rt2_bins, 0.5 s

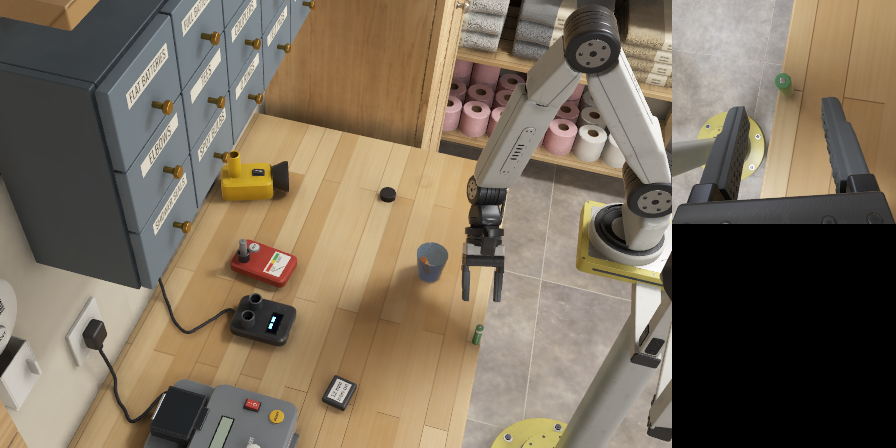R 342 162 97, -18 68 -71, 97 26 0, 45. Camera 414 1039 1190, 15 -65 -74, -96 -27 4

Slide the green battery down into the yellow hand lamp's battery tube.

0 125 132 124 129 128 130 84
